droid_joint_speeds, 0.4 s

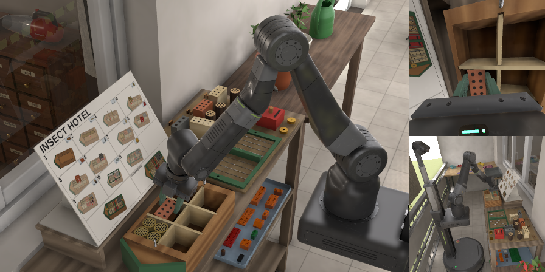R joints -40 42 98 -18 31 -34, 506 250 918, 24 0 -97, -97 3 -24, 37. Torso joints 492. Base. Camera -94 1282 1995, 35 -74 -58, -90 -43 0

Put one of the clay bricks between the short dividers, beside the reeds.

[0.00, 0.01, -0.01, 0.00, 0.01, -0.01, 0.52, 0.000, 0.000, 0.000, 0.000]
